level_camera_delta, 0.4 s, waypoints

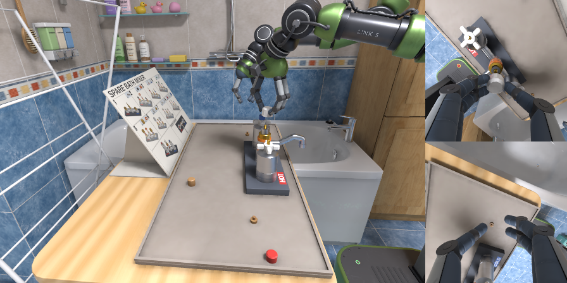R 129 263 950, 0 100 0, 93 0 37, 29, tips 0 -24 146, 12 23 147, -12 23 146. L 151 207 651, 0 100 0, -66 0 75, 22, tips 0 21 145, 12 -19 146, -12 -18 146. Base. Camera 406, -1 43 90, 100 3 0

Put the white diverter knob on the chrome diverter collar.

R500500500t500500500i500500500m500500500 L495518494501500496485t500486496i500512495m500514495 B500500500
